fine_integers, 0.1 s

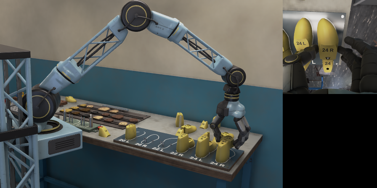R 680 -463 86, 2 0 -100, 28 -96 1, 48, tips 0 -42 176, 30 47 178, 0 30 179, -30 48 178. Base. Camera -521 -1236 594, 65 72 -23, 75 -66 3
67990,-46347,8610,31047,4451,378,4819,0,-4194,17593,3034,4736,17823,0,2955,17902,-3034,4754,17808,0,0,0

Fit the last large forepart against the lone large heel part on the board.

67924,-46407,6791,31035,4448,407,3354,0,-2957,17359,3034,4777,17785,0,1381,17467,-3034,4741,17811,0,-1,0
